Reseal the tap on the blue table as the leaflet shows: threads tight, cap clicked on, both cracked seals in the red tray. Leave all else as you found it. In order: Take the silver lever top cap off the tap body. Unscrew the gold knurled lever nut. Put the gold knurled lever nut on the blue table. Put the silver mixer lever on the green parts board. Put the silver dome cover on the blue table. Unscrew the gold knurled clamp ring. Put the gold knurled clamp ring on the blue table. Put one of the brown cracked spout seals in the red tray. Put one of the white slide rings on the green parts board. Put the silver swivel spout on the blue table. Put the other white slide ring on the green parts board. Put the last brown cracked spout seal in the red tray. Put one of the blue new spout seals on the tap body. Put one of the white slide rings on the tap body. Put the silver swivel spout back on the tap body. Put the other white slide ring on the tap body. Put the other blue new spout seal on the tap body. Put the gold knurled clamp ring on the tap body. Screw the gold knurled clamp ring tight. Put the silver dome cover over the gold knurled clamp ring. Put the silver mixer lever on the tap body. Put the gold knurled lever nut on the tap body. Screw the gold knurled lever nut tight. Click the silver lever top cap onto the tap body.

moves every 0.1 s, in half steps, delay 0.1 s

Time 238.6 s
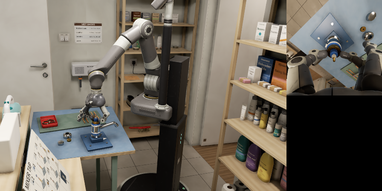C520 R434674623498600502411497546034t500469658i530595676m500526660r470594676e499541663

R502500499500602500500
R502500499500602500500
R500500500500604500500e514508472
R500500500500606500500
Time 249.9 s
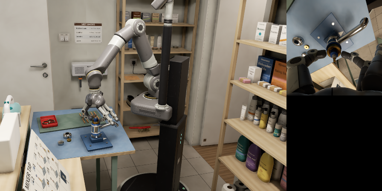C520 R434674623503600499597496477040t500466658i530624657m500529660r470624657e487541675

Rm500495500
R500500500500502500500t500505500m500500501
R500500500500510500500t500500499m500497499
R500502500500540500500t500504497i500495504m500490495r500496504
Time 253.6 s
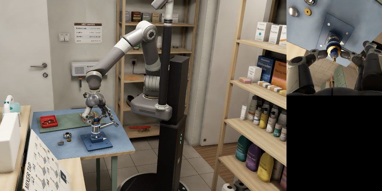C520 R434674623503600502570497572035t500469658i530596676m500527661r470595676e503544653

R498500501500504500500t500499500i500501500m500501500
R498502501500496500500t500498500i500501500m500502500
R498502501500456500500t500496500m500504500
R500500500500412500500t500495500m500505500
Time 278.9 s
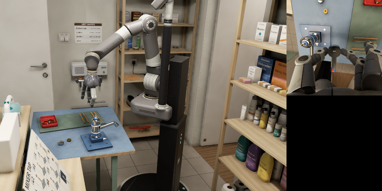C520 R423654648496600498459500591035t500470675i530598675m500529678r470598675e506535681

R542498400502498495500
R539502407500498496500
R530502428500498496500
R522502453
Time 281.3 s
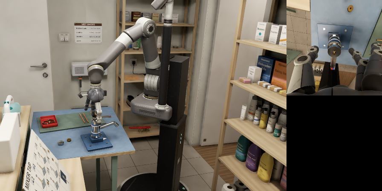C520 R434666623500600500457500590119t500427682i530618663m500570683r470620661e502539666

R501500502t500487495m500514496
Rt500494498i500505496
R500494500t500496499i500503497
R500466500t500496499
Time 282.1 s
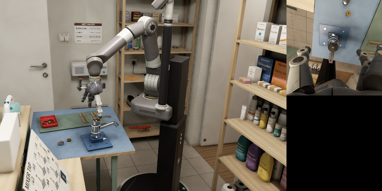C520 R431654623499600500447499585144t500415677i530625657m500582679r470625657e505538670

R418498501503430501500t500508499m500490499
R413508501501424502500t500507499m500489499
R414512503500420500500t500506500m500488500
R419520502501420502500t500507499m500487500
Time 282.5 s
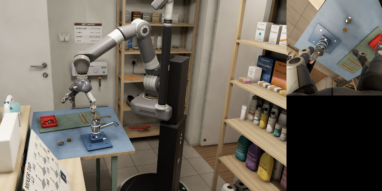C520 R413653623499600501410498544121t500425676i530625657m500569678r470625657e495541664

R425542501499422503500t500507500m500487501
R436564501499430503500t500508500m500487500
R453588501499446503500t500508500m500488500
R470604501497458504500t500509500m500488496e449538478
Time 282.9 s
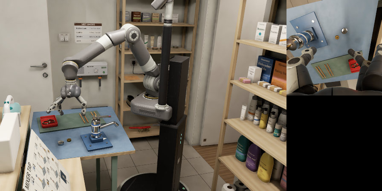C520 R397664623498600500401498488098t500432676i530625657m500554678r470625657e480549660

R484608500497466504500t500510500m500488490
R491598500499472503500t500510500m500487484
R496576500499478503500t500510500m500488486
R498550501497484502500t500510500m500489492
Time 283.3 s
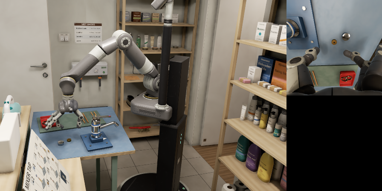C520 R393687623498600500407498463071t500442676i530625657m500537666r470625657e469558656

R500524500t500510497m500497497
Rt500512490m500497499
Rt500512486m500497499
Rt500511485
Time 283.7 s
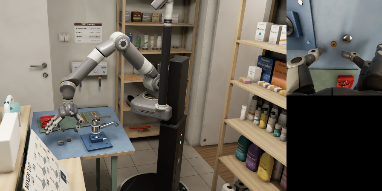C520 R393692623497600498409497459051t500456671i530625657m500530660r470625657e465561655

Rt500511490
Rt500508494
R500522500t500499503i500499501m500498499r500499501
R502554499t500493505m500500501r500500501
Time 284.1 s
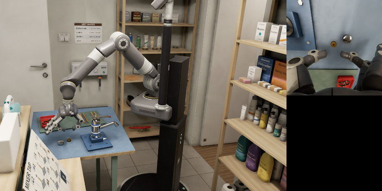C520 R393692623497600498409496459036t500468657i530625657m500528660r470625657e465561656

R502570499t500499500m500500501
R499566498m500501500
R500542500
R499514503501500502500t500502499i500501499
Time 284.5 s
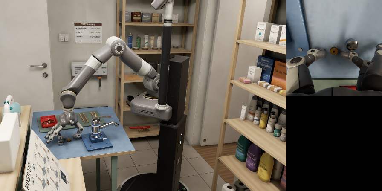C520 R393706622497600498409497459038t500466659i530624657m500527660r470625657e460567653

Rt500503499m500499500
Rt500504499i500497502m500496499r500497502
R500500500t500506500i500501500m500495501r500500499
Rm500495500r500501499
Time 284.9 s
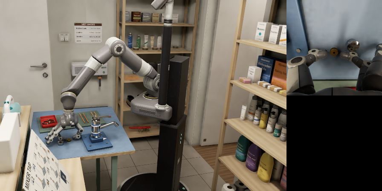C520 R393707623497600499409496459034t500469658i530623658m500526659r470623659e459568652

Rt500504500m500496500
Rt500503500m500495500
Rt500503500m500495500
Rt500504500m500495500
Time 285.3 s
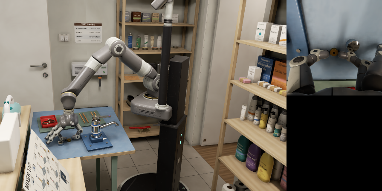C520 R393707622497600499409496459024t500473658i530625657m500520660r470625657e459568652

Rt500504500m500495500
Rt500505500m500495500
Rt500505499m500495500
Rt500501499i500499501m500498499r500499501
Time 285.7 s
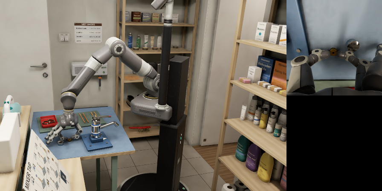C520 R393707622497600499409496459017t500476659i530625657m500516661r470625657e459568652

Rt500502498i500495504m500495497r500495505
Rt500503497i500493506m500494496r500493506
Rt500505497i500492506m500492496r500493506
Rt500505498i500492506m500493497r500492506
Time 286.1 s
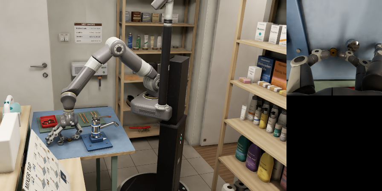C520 R393707622497600499409496459016t500476658i530620661m500516660r470620661e459568652

Ri500492506r500492506
Ri500492505r500492506
Ri500492505r500492505
R500490500i500492505r500492505
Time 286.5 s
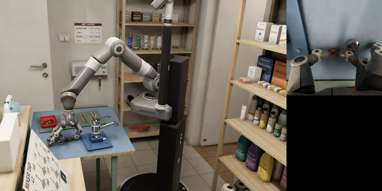C520 R393707622497600499409496459016t500476658i530610668m500516660r470611668e459568652

R500478500i500492505r500493504
R500468500i500492504r500493504
R501462502i500492504m500492496r500494503
R503444501500488500500i500493504r500495502
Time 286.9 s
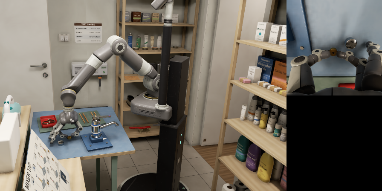C520 R393702623497600499409496459016t500477658i530601673m500516661r470602673e461566653

R507422501500470500500
R510402501500456500500i500497502r500496502
R510390501502450499500
R514386501501448497500
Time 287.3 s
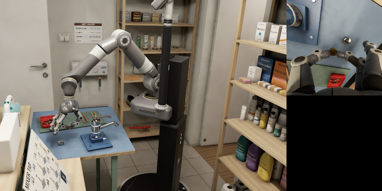C520 R394683623496600497422496437016t500476659i530595676m500516661r470597675e467557659

R521386500501444497500e543458535
R532402500502432499500e544464533
R545428498502420499500e539470533
R550456499501410497500e533476530
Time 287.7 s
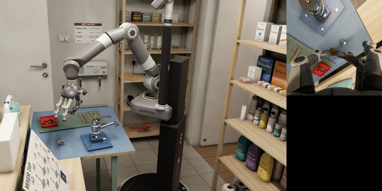C520 R400660623498600497461496408016t500476659i530595676m500516661r470596676e477547668

R551474501501402497500
R556486501502400499500
R560494501500402500500
R564500499500402500500
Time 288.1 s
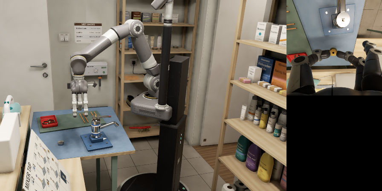C520 R412655623500600497535497406016t500476659i530595676m500516661r470595676e484542675

R566502499502402499500
R566502499502402499500
R564502499502404499500
R553502500501422497500
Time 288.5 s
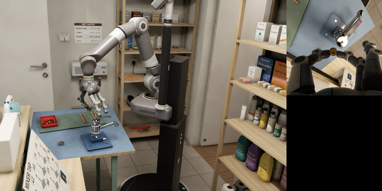C520 R427655623502600498590497457016t500476659i530595676m500516661r470595676e491539679

R539502501499444498500
R521500500500468500500
R509498500502488499500
R502500499
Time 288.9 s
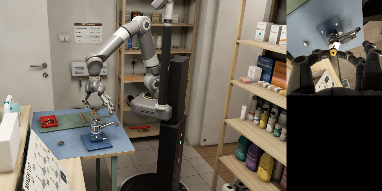C520 R434655623503600500600497493016t500476659i530595676m500516661r470595676e496537681

R498502501499502498500
R498500501
hold
R502504499
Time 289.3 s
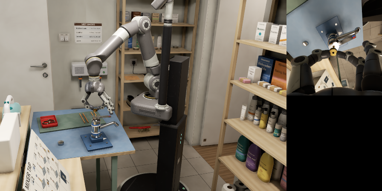C520 R434655623504600499600496493016t500476659i530595676m500516661r470595676e495538681

R504510500
R504518500
R502526499
R500528500
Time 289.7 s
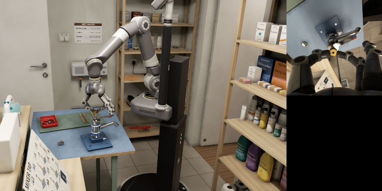C520 R435659623504600500600496493016t500476659i530595676m500516661r470595676e494538681

R500524500
R501516502
hold
Rm500492496r500499500
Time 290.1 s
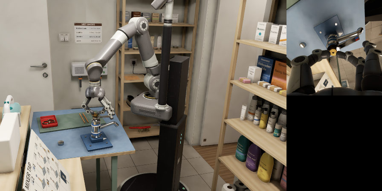C520 R435663623504600499600496493015t500477658i530595676m500515660r470595676e492539680

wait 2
R500502500500530500500
R500502500500574500500
R498502501500596500500
R497502502500600500500e513498490
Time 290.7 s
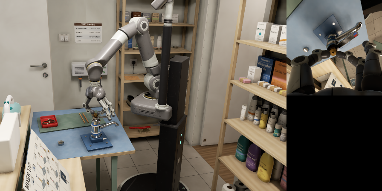C520 R435663622503600499594497466015t500477658i530595676m500515660r470594676e493539679

R497502502500598500500
R497502504500598500500
R497502504500598500500
R497502504499596498500
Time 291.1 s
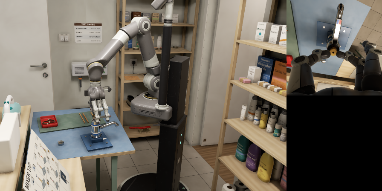C520 R434663622501600497545497411015t500477658i530595676m500516660r470594676e495538678

R498502505499594498500
R500502504500594500500
R500502504500594500500
R500502504500594500500
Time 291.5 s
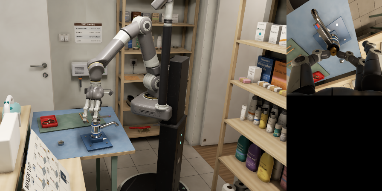C520 R434663622499600496473496404015t500477658i530595676m500516660r470594676e497538677

R502502503502592499500
R502502503502592499500
R502502503499594498500
R504502503500594500500
